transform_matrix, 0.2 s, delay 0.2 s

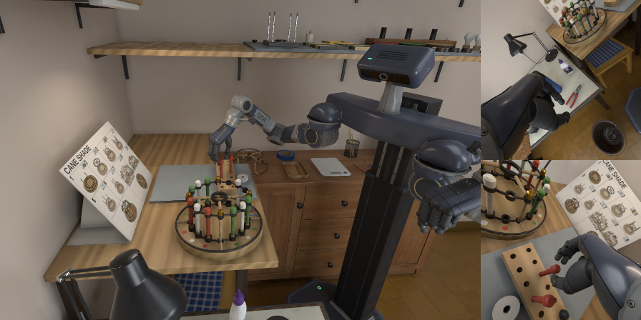R 406 -425 134, 0 0 -100, 99 14 0, 28, tips 15 25 124, 24 68 126, 6 68 125, -10 40 66, -21 39 59. L 248 299 231, 0 -1 -100, -82 57 0, 7, tips 15 -31 125, 15 -62 125, 6 -44 74, -10 -41 66, -21 -39 59. Base. Camera 892 497 639, -48 -76 -44, -85 52 3
right matrix: -0.138 0.990 0.000 0.406 0.990 0.138 0.002 -0.425 0.002 0.000 -1.000 0.134; gripper: 0.028; thumb: 0.015 0.025 0.124; index: 0.024 0.068 0.126; middle: 0.006 0.068 0.125; ring: -0.010 0.040 0.066; little: -0.021 0.039 0.059
left matrix: -0.574 -0.819 -0.001 0.248 -0.819 0.574 -0.006 0.299 0.005 -0.003 -1.000 0.231; gripper: 0.007; thumb: 0.015 -0.031 0.125; index: 0.015 -0.062 0.125; middle: 0.006 -0.044 0.074; ring: -0.010 -0.041 0.066; little: -0.021 -0.039 0.059
base: 0.000 0.000 0.000

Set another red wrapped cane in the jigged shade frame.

right matrix: -0.138 0.990 0.001 0.406 0.990 0.138 0.001 -0.425 0.001 0.001 -1.000 0.125
left matrix: -0.574 -0.819 -0.001 0.248 -0.819 0.574 -0.006 0.299 0.006 -0.003 -1.000 0.231; thumb: 0.015 -0.032 0.125; index: 0.015 -0.063 0.125; middle: 0.006 -0.044 0.075
